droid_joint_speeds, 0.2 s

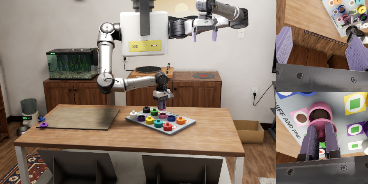R joints 45 7 -89 105 -134 96 59, 301 75 90, -1 0 -100, 58 -81 0, 15. L joints 107 57 -84 113 107 -104 59, 448 280 502, 0 0 -100, 0 -100 0, 94. Torso joints 717. Base. Camera 1953 -140 705, -95 4 -30, 6 100 -3

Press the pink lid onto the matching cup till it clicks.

[-0.05, -0.07, -0.07, -0.19, -0.07, -0.11, -0.06, 0.91, 0.00, 0.00, 0.00, 0.00, 0.00, 0.00, 0.00, 0.00, 0.000, 0.000, 0.000, 0.00]
